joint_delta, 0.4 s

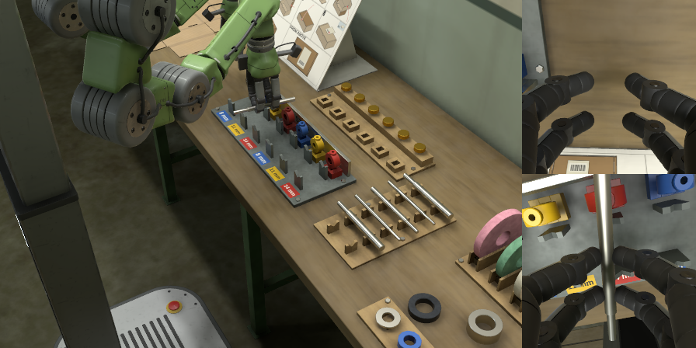R joints -32 -27 83 47 132 131 -95, 412 7 99, 0 -1 -100, -20 -98 1, 6, tips 18 -12 146, 18 10 147, -18 11 146, -18 -11 147. L joints 8 -9 48 78 113 156 15, 474 250 99, 0 -1 -100, -1 100 -1, 24, tips 18 20 147, 18 -20 147, -18 -20 147, -18 20 146. Torso joints 790. Base. Camera -182 -1154 1001, 34 68 -65, 88 -48 -4

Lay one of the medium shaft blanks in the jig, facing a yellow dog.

R408509484494521474496494t500510495i500482492m500484493r500518492 L500499506497497504497501t500500500i500500500m500499500 T498 B500500500
